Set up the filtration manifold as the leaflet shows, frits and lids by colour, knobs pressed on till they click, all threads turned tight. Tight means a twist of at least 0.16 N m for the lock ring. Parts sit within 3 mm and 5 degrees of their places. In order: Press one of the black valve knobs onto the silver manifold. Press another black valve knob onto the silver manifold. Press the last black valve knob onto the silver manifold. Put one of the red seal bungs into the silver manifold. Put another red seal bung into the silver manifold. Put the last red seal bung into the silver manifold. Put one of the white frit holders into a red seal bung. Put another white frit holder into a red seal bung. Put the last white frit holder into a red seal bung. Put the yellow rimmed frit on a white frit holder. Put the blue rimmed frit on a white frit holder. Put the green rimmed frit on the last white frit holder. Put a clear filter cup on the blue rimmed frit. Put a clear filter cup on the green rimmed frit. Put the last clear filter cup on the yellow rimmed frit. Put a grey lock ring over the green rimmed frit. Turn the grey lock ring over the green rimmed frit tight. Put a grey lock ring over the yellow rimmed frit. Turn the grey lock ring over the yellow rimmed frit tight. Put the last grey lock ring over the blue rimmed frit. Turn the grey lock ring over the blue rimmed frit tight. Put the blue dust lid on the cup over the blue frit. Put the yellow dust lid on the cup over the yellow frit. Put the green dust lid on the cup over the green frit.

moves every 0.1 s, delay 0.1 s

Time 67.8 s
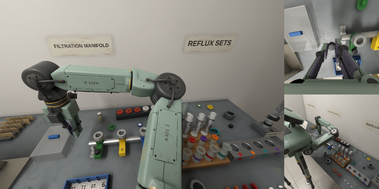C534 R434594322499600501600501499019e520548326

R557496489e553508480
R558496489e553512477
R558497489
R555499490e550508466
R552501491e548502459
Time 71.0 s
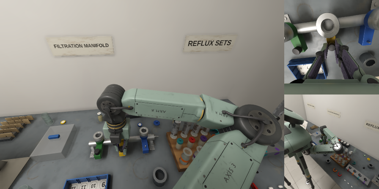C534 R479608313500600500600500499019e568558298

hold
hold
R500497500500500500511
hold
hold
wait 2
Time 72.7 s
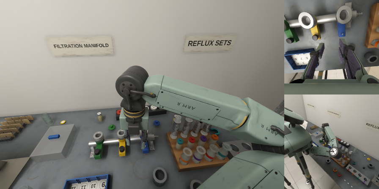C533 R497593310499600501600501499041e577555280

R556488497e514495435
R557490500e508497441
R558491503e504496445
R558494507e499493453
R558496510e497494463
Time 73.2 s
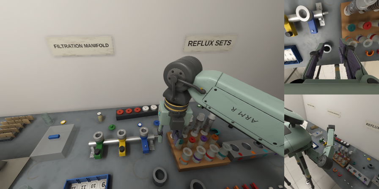C533 R526587310499600500600501499041e584553248

R557498512e496494471
R558499513e496494479
R556500515e499500490
R556500516e502506499
R556502517e500500501
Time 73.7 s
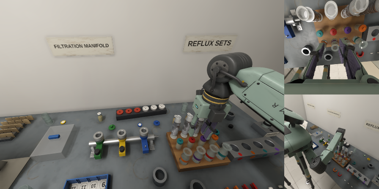C533 R556586316499600499600501499041e583551235

R557502518e497491503
R555504519
R554505521
R554509524
R552510526
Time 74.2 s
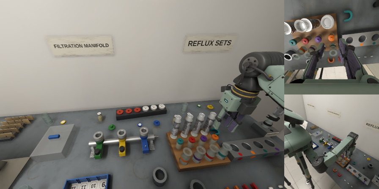C534 R584587325499600499600501499041e583552238

R550513529
R549516532
R546520534
R542522535
R539526536
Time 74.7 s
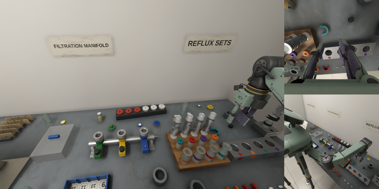C533 R610594340499600499600501499041e585556254

R536529534
R529530528
R519530519
R509524511
R503516506
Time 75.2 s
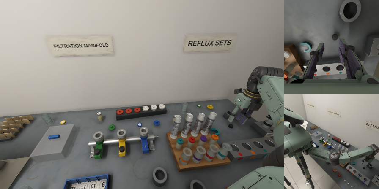C534 R624609352499600499600501499041e582564274

R500508503
hold
hold
hold
R503506503
R506512505
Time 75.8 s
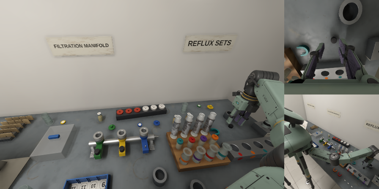C534 R625612353500600500600500499041e583566275

R505517505
R502518502500500500489
R500515500
R500511500
hold
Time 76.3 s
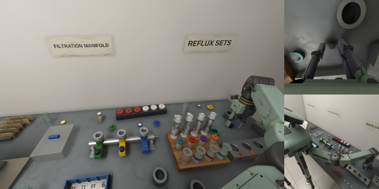C533 R627619355500600500600500499033e583570277

R500502500
hold
R500500500500500500470
hold
hold
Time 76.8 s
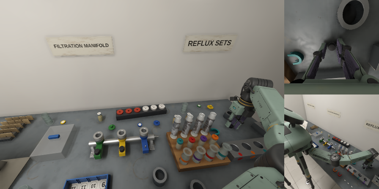C534 R627621355500600500600500499026e583570276

hold
hold
hold
hold
hold
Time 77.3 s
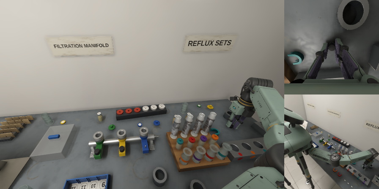C534 R626621355500600500600500499019e583570277

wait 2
R500490500
R498480500
R491474500
R481477501
R469476501
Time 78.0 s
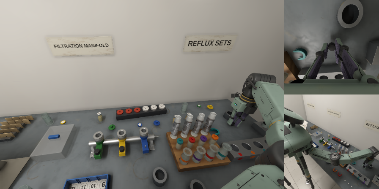C533 R625614355500600500600500499019e582567276

R459475501
R452474502
R450475502
R449475502
R450476501500500501500
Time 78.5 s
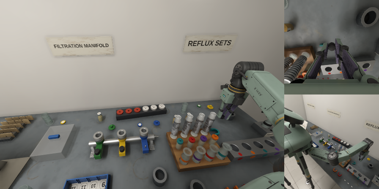C533 R604601356501600500600499499019e583560270

R453478502
R457481502
R465484502
R475489501
R487494501
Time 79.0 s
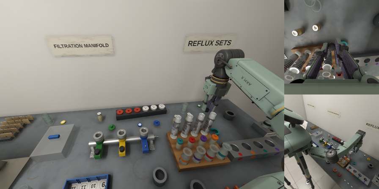C534 R582591356501600500600499499019e581553269

hold
R500500500
hold
hold
hold
B500502500
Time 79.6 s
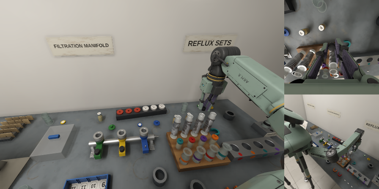C534 R578589356500600500600500499019e580552269

B500508500
B500517500
B500526500
B500533500
B500537500
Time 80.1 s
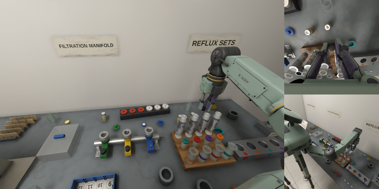C534 R578589356500600500600500499019e582552269

B501538500
B501537500
B501532500
B500526500
B500518500
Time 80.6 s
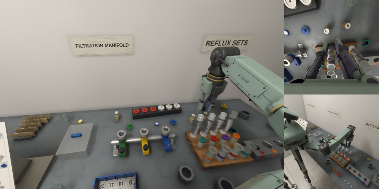C533 R578589356500600500600500499019e582552269

hold
hold
hold
hold
hold
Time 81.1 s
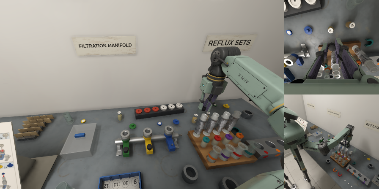C534 R578589356500600500600500499019e580552269

hold
hold
R490500501
R478500502
R466500498
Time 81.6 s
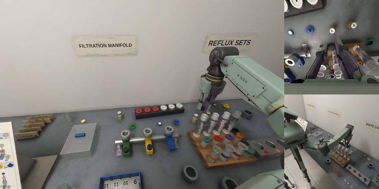C533 R576589357500600500600500499019e580552269

R458500491
R455499480
R456499470
R460500462
R464500458
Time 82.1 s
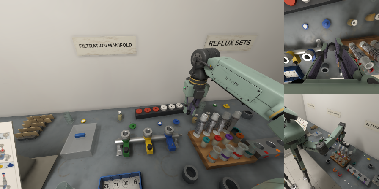C534 R554589347501600501600499499019e581550265

R466500456
R468501455
R470504458
R473507462
R480511472
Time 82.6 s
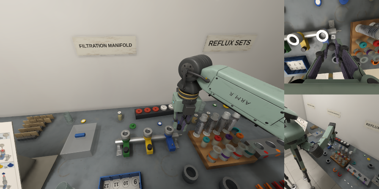C533 R538590325501600501600499499019e582548250

R488514482
R494512491
R498508497
R500504500
hold
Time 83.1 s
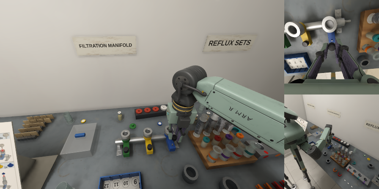C533 R533596318500600500600500499019e583550245

hold
R500500500
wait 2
R500511500
R500521500
R500525500
R501520500
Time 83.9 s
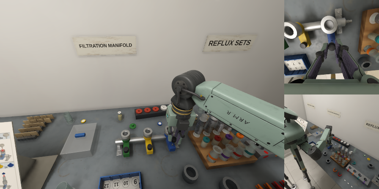C533 R533600319500600500600500499019e584552245

R500517500
R500515500
R500514500
R500514500
R500514500
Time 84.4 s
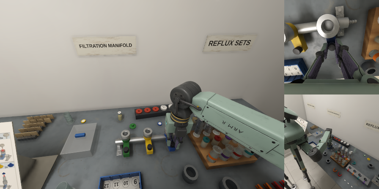C533 R533608319500600500600500499019e585555245

hold
hold
R500507501
R500503501
R500501501
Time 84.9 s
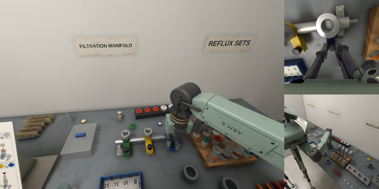C533 R533609319500600500600500499019e585555245

R500498501
hold
hold
R500498501500500500511
hold
hold
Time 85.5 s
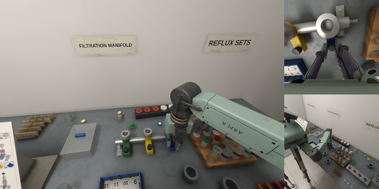C534 R533608319499600500600501499021e585555245

hold
R500498500
R500489500500502499500
R500479500500504499526
R497472503500508500500
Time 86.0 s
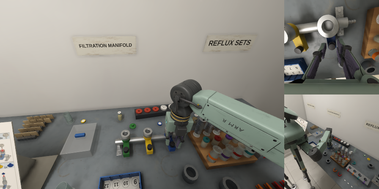C534 R533605319500600500600500498030e584554245

R493471508500512501500e493483509
R484477518500516500500e495491528
R475485527500518500500e494493542
R469494534500519500500e492498553
R469499536500519500500e488494550
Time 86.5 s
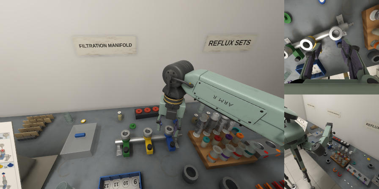C534 R525594327500600500596500472056e581547255

R472502538500519500500e486499549
R475504540501520500500e485503547
R479508542501520500500e484502542
R484510544501520500500e482500538
R489511546501520500500e484512540
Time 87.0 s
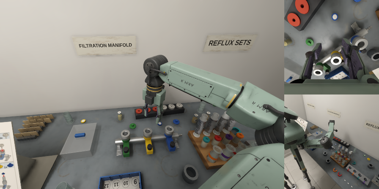C534 R512596348500600499581499441056e574547280

R492513547501520500500e484516538
R496515546501519500500
R498515545501519500500
R499513540501516500500
R500511532501511500500
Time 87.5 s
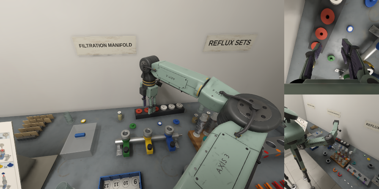C533 R508602371500600499556499417056e564551299

R501508522
R502505513501502500500
R501502505
hold
hold
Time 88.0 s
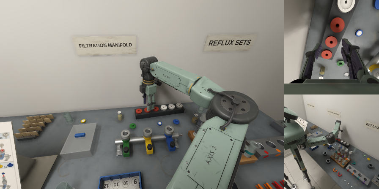C534 R508605379500600499549500413056e559553305

hold
R501509501
R501518501500500500493
R501521501
R500516500
R499509500
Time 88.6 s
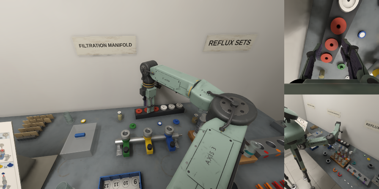C534 R509611380500600500549500413050e560555306

hold
hold
R501499500500500500482
hold
R500500500
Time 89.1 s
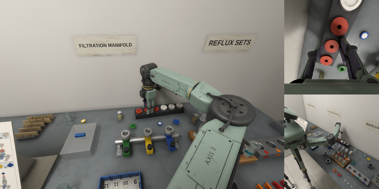C534 R509613380500600500549500413048e560556306

hold
hold
hold
hold
hold
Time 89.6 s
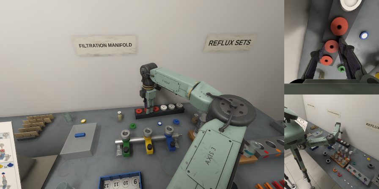C533 R509613380500600500549500413039e560556306

R500490500
R500479499
R498473495
R495474490
R489477479
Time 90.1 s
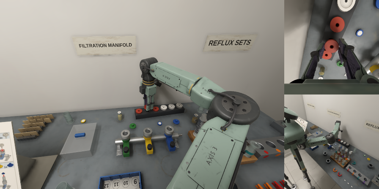C533 R508605378500600500549500413039e560553305

R483478467
R479479457500500500500
R477481453e510495486
R475482451e510503491
R475484451e507499491
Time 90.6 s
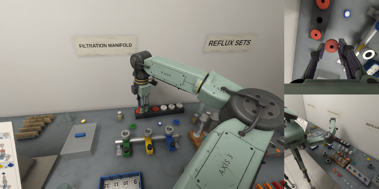C533 R498594359500600501549501413039e563546298

R476484450e503491489
R475485449
R476488452e500496497
R478492458e500505504
R483498467e500506505
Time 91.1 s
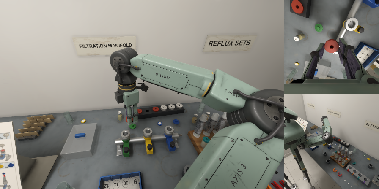C533 R486587334500600501549501413039e565543293

R489504477
R494507488
R498507496
R500505500
hold
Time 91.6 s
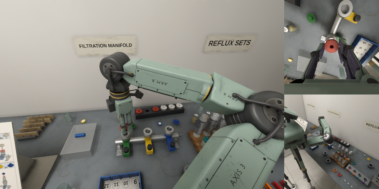C534 R482589326500600500549500413039e565545294

hold
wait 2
R500508501
R500516501
R500518501
R500515501
